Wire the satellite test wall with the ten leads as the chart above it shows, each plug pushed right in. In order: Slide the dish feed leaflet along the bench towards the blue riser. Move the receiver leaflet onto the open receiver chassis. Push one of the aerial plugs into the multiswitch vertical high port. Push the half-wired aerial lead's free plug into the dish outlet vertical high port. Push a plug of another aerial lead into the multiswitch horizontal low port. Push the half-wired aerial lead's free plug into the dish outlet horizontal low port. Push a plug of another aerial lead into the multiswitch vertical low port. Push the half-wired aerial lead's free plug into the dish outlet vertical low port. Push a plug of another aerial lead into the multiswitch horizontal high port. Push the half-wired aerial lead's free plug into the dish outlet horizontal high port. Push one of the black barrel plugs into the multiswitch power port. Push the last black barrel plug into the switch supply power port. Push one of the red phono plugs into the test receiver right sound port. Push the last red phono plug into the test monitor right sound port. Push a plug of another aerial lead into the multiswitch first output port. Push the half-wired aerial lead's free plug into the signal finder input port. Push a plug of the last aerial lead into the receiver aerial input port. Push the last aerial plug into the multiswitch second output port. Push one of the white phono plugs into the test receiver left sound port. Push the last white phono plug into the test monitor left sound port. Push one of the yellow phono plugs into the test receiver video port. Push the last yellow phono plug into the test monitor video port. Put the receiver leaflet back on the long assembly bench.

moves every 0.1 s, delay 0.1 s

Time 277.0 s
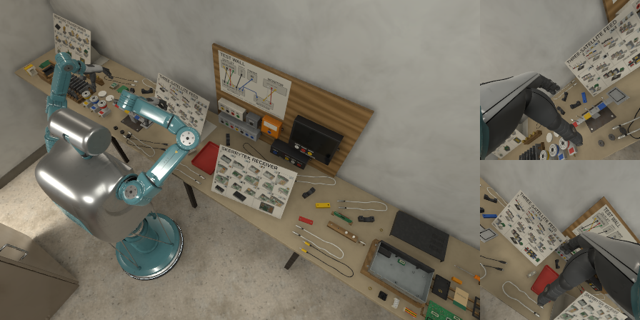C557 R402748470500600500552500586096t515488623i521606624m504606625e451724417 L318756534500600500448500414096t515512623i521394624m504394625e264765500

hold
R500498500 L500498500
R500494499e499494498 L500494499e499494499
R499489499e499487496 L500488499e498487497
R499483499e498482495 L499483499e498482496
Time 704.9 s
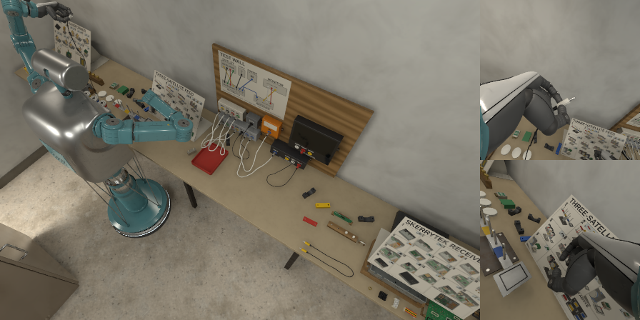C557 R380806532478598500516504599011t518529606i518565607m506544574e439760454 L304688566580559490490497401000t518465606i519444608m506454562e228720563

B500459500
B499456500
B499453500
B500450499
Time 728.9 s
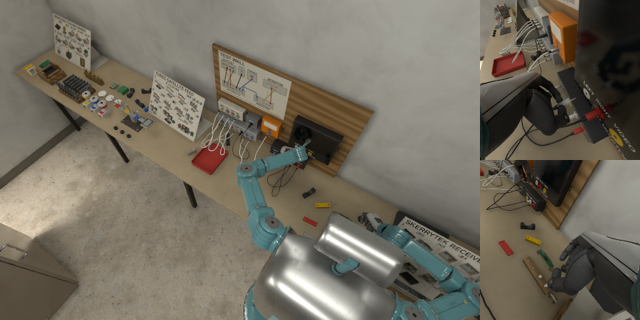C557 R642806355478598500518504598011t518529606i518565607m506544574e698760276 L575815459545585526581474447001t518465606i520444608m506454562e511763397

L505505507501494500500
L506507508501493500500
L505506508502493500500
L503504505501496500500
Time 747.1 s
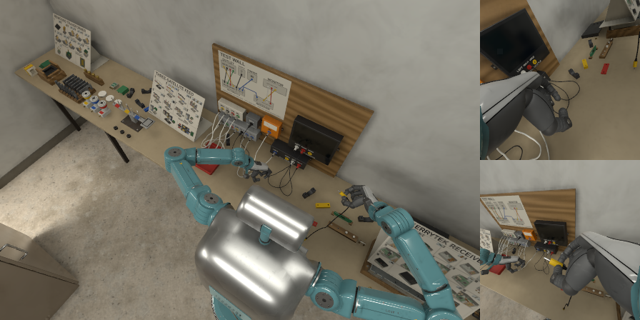C557 R597727356435570529555517582000t518535606i519556608m507545562e641716259 L531810418510596476409499458010t517471607i518435608m506457574e432754411

R509487496498512499500e499496501
R509488496497511500500
R507492498498508500500
R504495499499505499500
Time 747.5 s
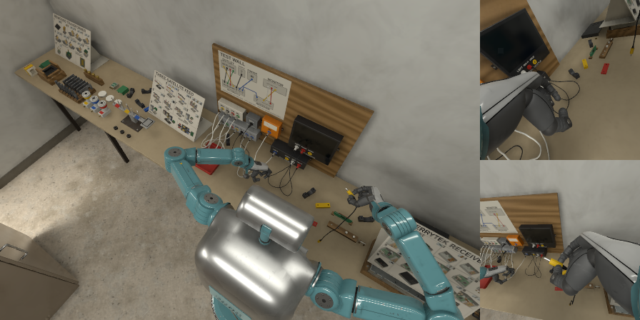C557 R601722355442572538569519570000t518535606i519556608m507545562e640714258 L531810418510596476409499458010t517471607i518435608m506457574e432754411

hold
hold
hold
R500500500
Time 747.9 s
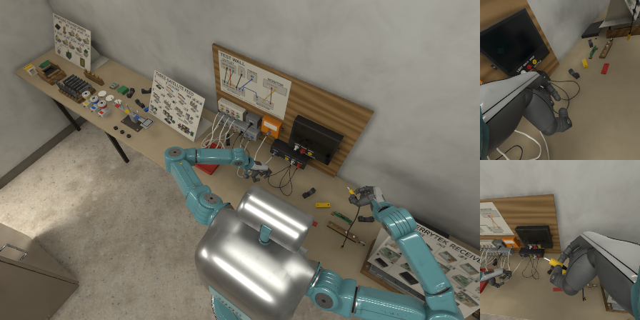C557 R602721355444573539571519567000t518535606i519556608m507545562e640713259 L531810418510596476409499458010t517471607i518435608m506457574e432754411

hold
B500502500
B501508500
B502516500
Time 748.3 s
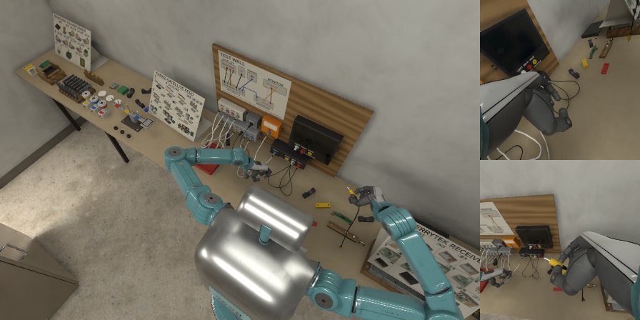C557 R601721355444573539571519568000t518535606i519556608m507545562e639713259 L530810418510597476409499458010t517471607i518435608m506457574e431754412

B503525500
B504534500
B505541500
B505547500
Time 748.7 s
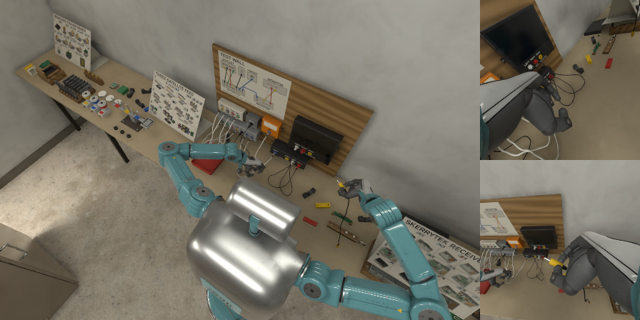C557 R592721363444573539571519568000t518535606i519556608m507545562e632713266 L521810426510597476409499458010t517471607i518435608m506457574e424754418

B506552500
B506557500
B507561500
B507564501
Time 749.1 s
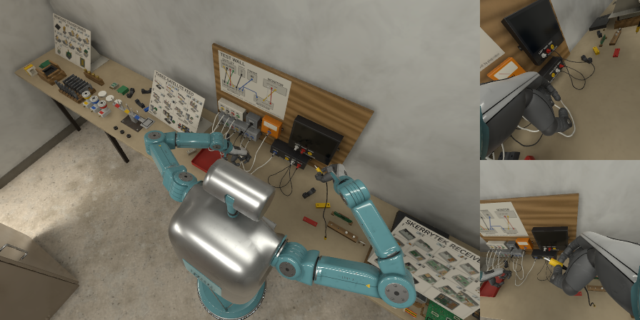C557 R573721379444573539571519568000t518535606i519556608m507545562e614713281 L503810442510596476409499458010t517471607i518435608m506457574e407754433

B508566501
B508567500
B508567500
B507566500
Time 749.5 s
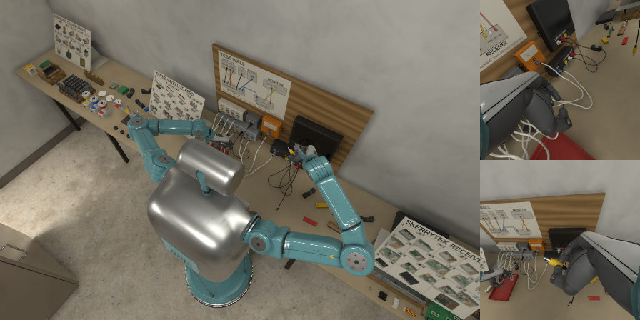C557 R547721402444573539571519568000t518535606i519556608m507545562e586713306 L477810465510596476409499458010t517471607i518435608m506457574e378754458

B507564500
B507561500
B507557500
B506552500
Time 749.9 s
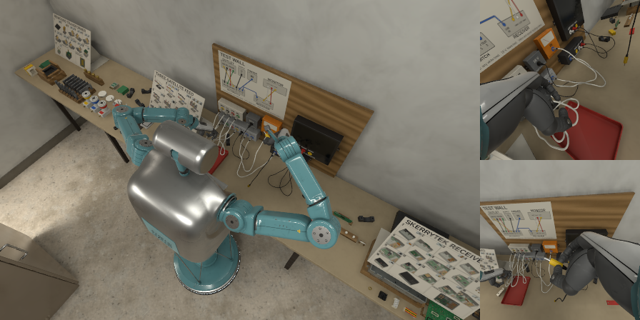C557 R528721418444573539571519568000t518535606i519556608m507545562e570713320 L458810481511596476409499458010t517471607i518435608m506457574e362754472

R501500499 B505546500
B504540500
B504533500
B503525500
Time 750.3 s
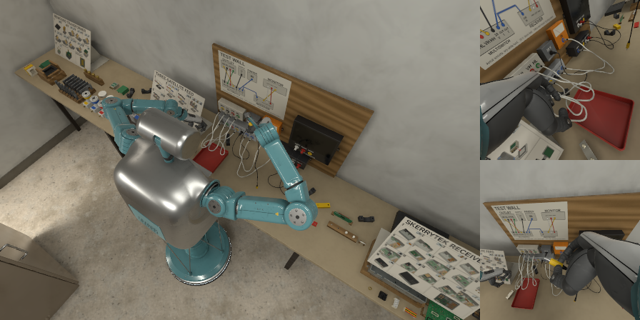C557 R512721433444573539571519568000t518535606i519556608m507545562e551713336 L441810495511596476409500458010t517471607i518435608m506457574e343754488

B502517500
B501509500
hold
hold
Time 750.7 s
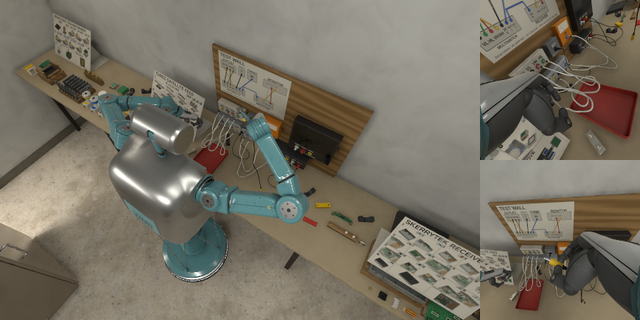C557 R508721436444573539571519568000t518535606i519556608m507545562e547713339 L438810499511596476409499458010t517471607i518435608m506457574e339754491

hold
hold
hold
R506501494501503501500
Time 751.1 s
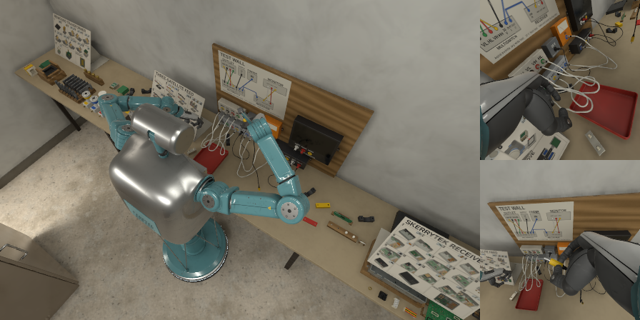C557 R509721435444573539571519568000t518535606i519556608m507545562e547713339 L438810498510596476409499458010t517471607i518435608m506457574e340754491

R515503487502506502500e503520487
R527505477503511503500
R537506469504516504500
R542507464506518504500i502491494m500500501
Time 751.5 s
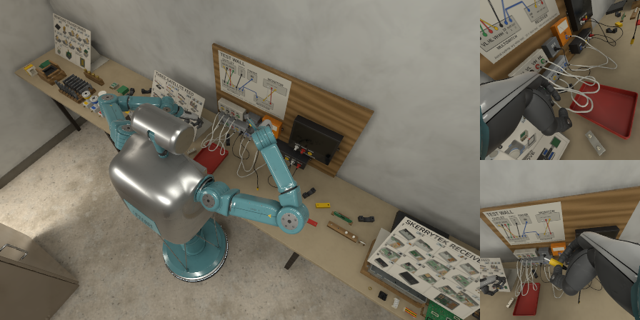C557 R520723427447568551580519557000t518535606i519556608m507545562e547725330 L438810499510596476409499458010t517471607i518435608m506457574e339754491

R544508462507519504500t501510495i503489493
R545509462506520504500t501512494i503487492
R545509463506520504500t501514492i503486490
R543510464506519503500t502516491i504484489
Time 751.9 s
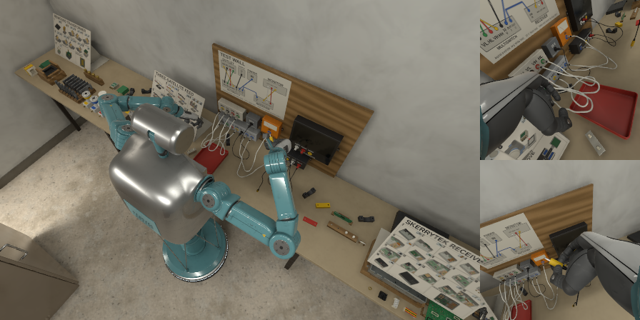C557 R537726413459560569591520536000t518535606i519556608m507545563e543740319 L438810498511596476409499458010t517471607i518435608m506457574e339754491

R541512466505518503500t502518489i504483487
R531520477499514504500
R519531490492508506500
R507542505485502508500e502497501
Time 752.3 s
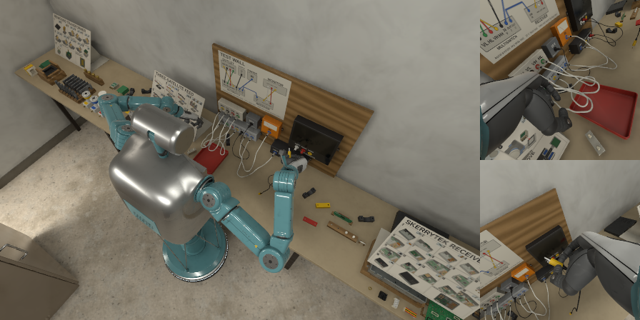C557 R553733402473556578596525516000t518535606i519556608m507545563e534753311 L438810498511596476409499458010t517471607i518435608m506457574e339754491

R498549516481497509500e510488508
R491551525479495507500
R488549530480494503500
R486546533481495500500
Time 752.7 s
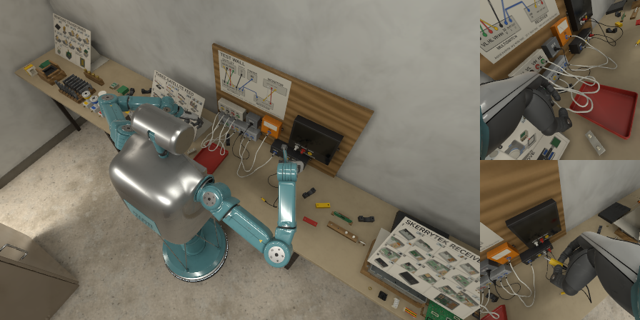C557 R551754409463572559592539510000t518535606i519556608m507545563e538748313 L438810498510596476409499458010t517471607i518435608m506457574e339754491

R485544535482496497500
R486544535485499494500
R487545534490504491500
R489546530499513486500e517483547
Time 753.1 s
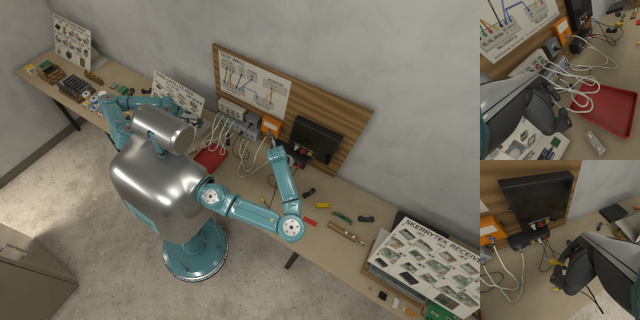C557 R544777425468587538594534503000t518535606i519556608m507545563e550733334 L438810499510596476409499458010t517471607i518435608m506457574e340754491

R491545525507519482500
R493534518510517483500
R495524513508512487500
R497519510506510489500t501516491i503484489
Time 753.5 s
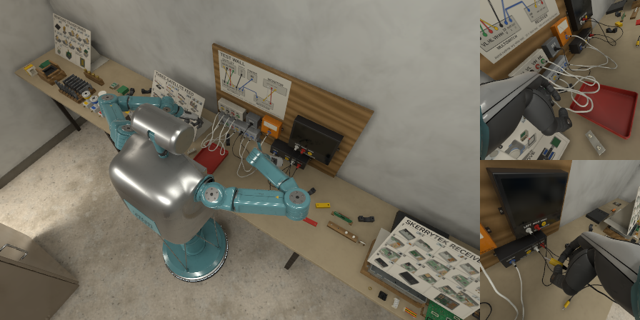C557 R543792433495587549598514484000t518536606i519555607m507545563e554731350 L438810499510596476409499458010t517471607i518435608m506457574e340754491

R497519509506510489500t501512494i503488492m500500499
R498520510505509489500t500508496i501491494e501530535
R499528514503509488500t500507497i501492495e497552535
R500539517501510486500t501508496i502491495e490564538
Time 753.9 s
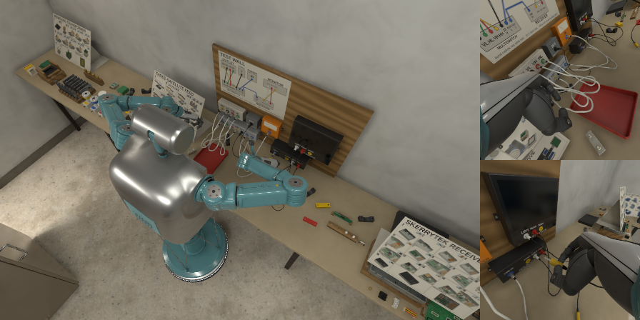C557 R543802438519582555595498470000t518535606i519555607m507545562e555744370 L438810499510596476409499458010t517471607i518435608m506457574e340754491

R501548519498507488500t501511494i502489493e484563531
R505555520492502492500t502513493i503488492m500500501e482554520
R510555522488501496500t502515492i502486491e482539520
R514549525488503499500t502516490i500484489
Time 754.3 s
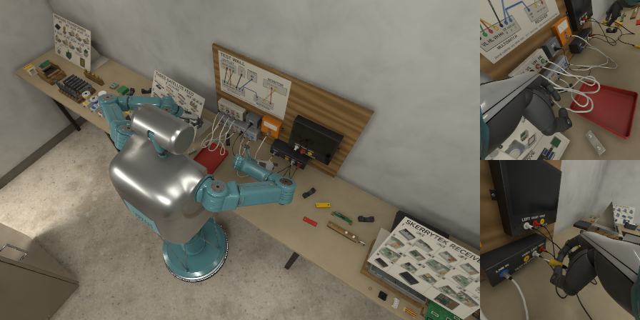C557 R545824447533583545592482464000t517535606i519555607m507545562e548767382 L438810498510597476409499458010t517471607i518435608m506457574e340754491

R518537528492508500500t503518489i504483488
R521524529496513501500
R522516522498514501500
R522514511499511501500
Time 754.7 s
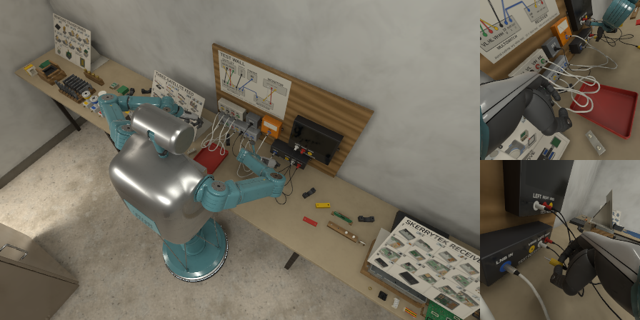C557 R552836457539586533586479453000t518535606i519555607m507545563e541773392 L438810499510596476409499458010t517471607i518435608m506457574e340754491

R523514501500506500500e496502505
R522515494e502500496
R518512492
R512509494t502516491i504484489
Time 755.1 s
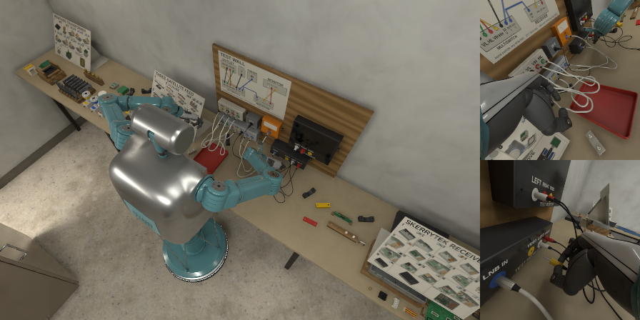C557 R562843457541586529582479447000t518535606i519555608m507545563e538775395 L438810498510596476409499458010t517471607i518435608m506457574e340754491

R507505497t502512494i503488492m500500499
R503502498t501510495i502490495
Rt501509495i502491495
hold
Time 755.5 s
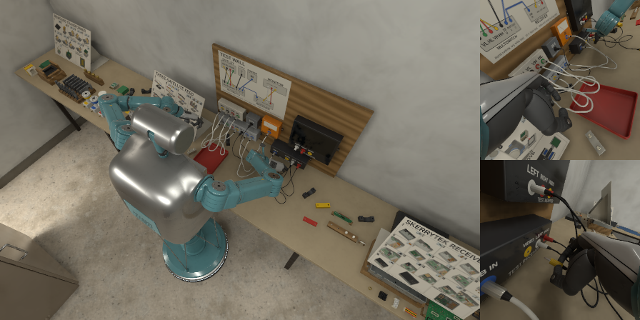C557 R564844455541586529582479447000t518535606i519556608m507545562e539776393 L438810498510596476409499458010t517471607i518435608m506457574e339754491

hold
hold
R504501506500502500500
R508502512500503500500
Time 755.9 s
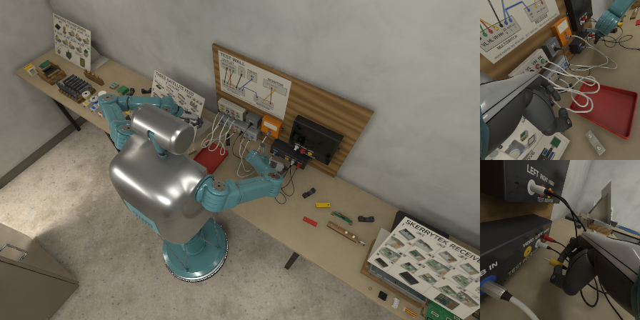C557 R564845456541586529582479447000t518535606i519556608m507545562e539776393 L438810498510596476409499458010t517471607i518435608m506457574e339754491

R509502515500503500500
R508501513500502500500
R505501508
hold
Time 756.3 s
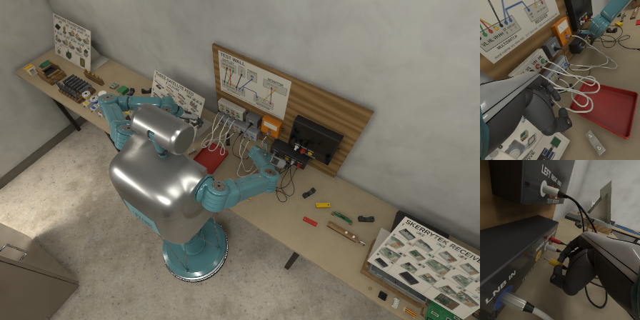C557 R568845461542587527580479443000t518535606i519556608m507545562e534777399 L438810499510596476409499458010t517471607i518435608m506457574e339754491

R500500500
hold
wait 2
R501500501
R502500502
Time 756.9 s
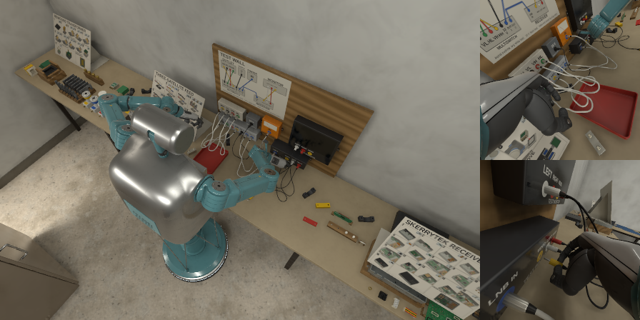C557 R568845461542586528580479444000t518535606i519556608m507545562e534777399 L438810499510596476409499458010t517471607i518435608m506457574e339754491

R502500503
R503500504
R503500504
R503499505
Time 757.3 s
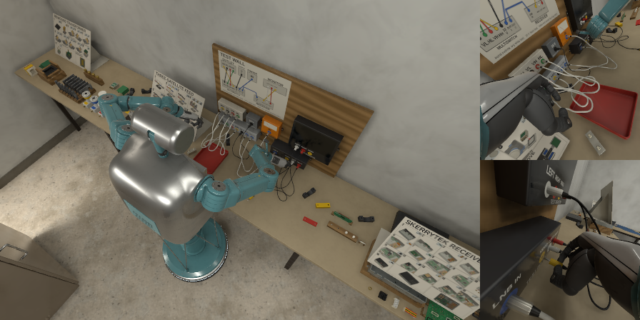C557 R569846463542587528580479444000t518535606i519556608m507545562e534777400 L438810498510596476409499458010t517471607i518435608m506457574e339754491

R502498506
R501496506501500499500
R501497505t501511494i501489493m500500501
Rt502513493i502487492
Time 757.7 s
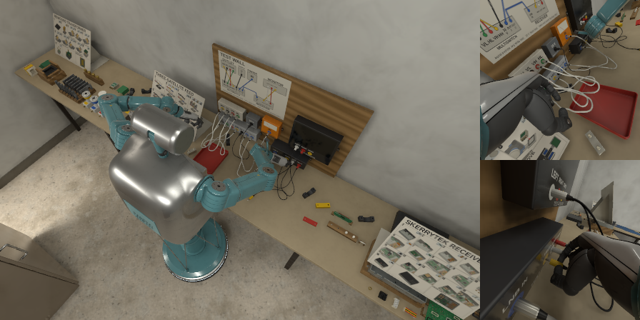C557 R570845464542586528580479443000t517535606i519556608m507545562e533776402 L438810498510596476409499458010t517471607i518435608m506457574e340754491

R500499503500500500500t503515492i501485490
R498499503t503517491i498483488
Rt504515491i502484489
Rt503512494i502487492m500500499
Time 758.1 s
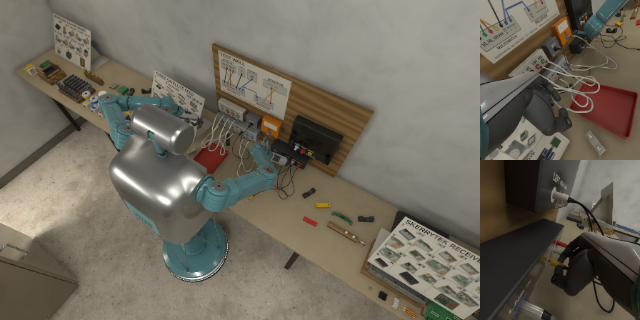C557 R570844465543586528579479443000t516536606i519556608m507545563e532776402 L438810499510596476409499458010t517471607i518435608m506457574e339754491

Rt503509496i502489494
hold
Rt502511494i499487491
Rt502514493i497485489m500500501
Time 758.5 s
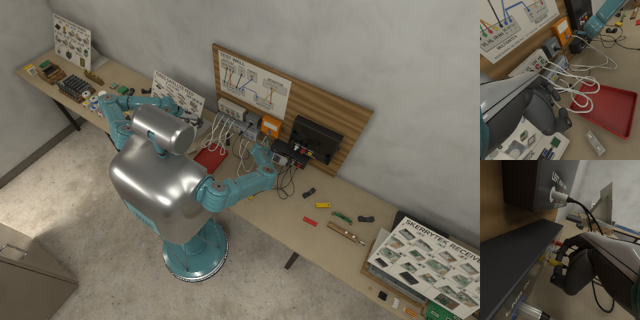C557 R570844464543586527579479443001t518535606i525556610m507545562e532776402 L438810498510596476409499458010t517471607i518435608m506457574e340754491

Rt503516491i498483487
R500500502t504517490i501482486
R501500502t504513493i503486490
R501500503501500500500t503509496i502490494m500500499
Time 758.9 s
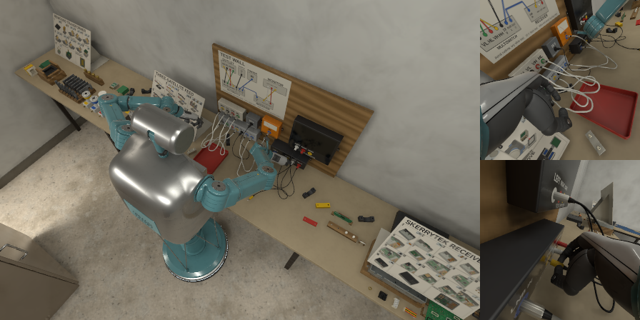C557 R570844465543586528579479443000t517536606i519556609m507545563e532776403 L438810499510596476409499458010t517471607i518435608m506457574e339754491

R501499505t504511495i503488493
R502499506t504513494i503487491
R503499507t504515492i504485489
R503499508t504516491i504483488m500500501
